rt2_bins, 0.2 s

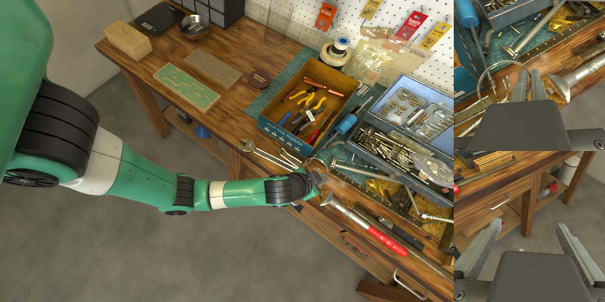R 535 -200 130, 84 0 -54, 0 -100 0, 80. L 516 247 78, 75 26 -60, 33 -94 0, 5. Base. Camera 204 61 719, 3 43 -90, 100 -7 0

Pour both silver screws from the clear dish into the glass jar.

0 128 128 128 128 128 128 0 113 125 136 129 125 105 237 128 128 128
